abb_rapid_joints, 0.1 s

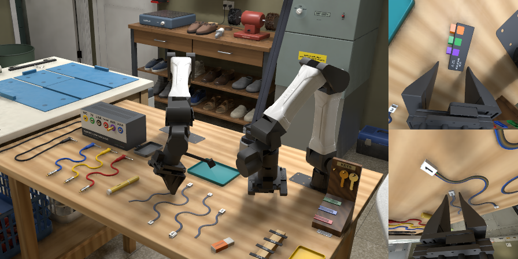R joints 40 38 77 57 109 66, 412 -26 16, 31 -16 -94, 45 89 -1, 25. L joints 19 3 130 59 81 51, 208 185 20, -25 -8 -96, -54 84 7, 62. Camera 1264 759 727, -71 -58 -40, -64 76 2
T_ROB_R: MoveAbsJ [40.2,37.8,77.3,56.7,109.1,65.5], vmax, fine, tool0;
T_ROB_R: g_MoveTo 25.0;
T_ROB_L: MoveAbsJ [18.8,3.1,129.7,59.4,80.8,51.1], vmax, fine, tool0;
T_ROB_L: g_MoveTo 62.0;

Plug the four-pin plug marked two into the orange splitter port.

T_ROB_L: MoveAbsJ [15.7,8.8,126.7,62.7,77.0,46.8], vmax, fine, tool0;
